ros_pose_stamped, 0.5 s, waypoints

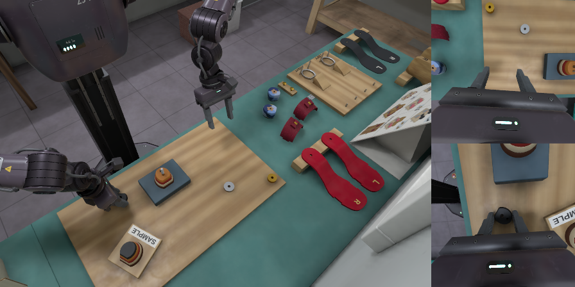R 405 -138 25, 0 30 -95, 100 1 0, 41. L 436 226 141, 36 -3 -93, -9 -100 0, 61. Base. Camera 852 -157 796, -44 39 -81, 64 77 2
right_pose: {position: {x: 0.4050, y: -0.1376, z: 0.0254}, orientation: {x: -0.696, y: -0.701, z: -0.108, w: 0.109}}
right_gripper: {position: 0.0410}
left_pose: {position: {x: 0.4362, y: 0.2265, z: 0.1414}, orientation: {x: 0.982, y: -0.044, z: 0.182, w: 0.007}}
left_gripper: {position: 0.0608}
base: {forward: 0.0000, left: 0.0000, turn_left: 0.000}

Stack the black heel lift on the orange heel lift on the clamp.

right_pose: {position: {x: 0.4056, y: -0.1368, z: 0.0488}, orientation: {x: -0.699, y: -0.698, z: -0.108, w: 0.109}}
right_gripper: {position: 0.0308}
base: {forward: -0.0001, left: -0.0002, turn_left: 0.000}
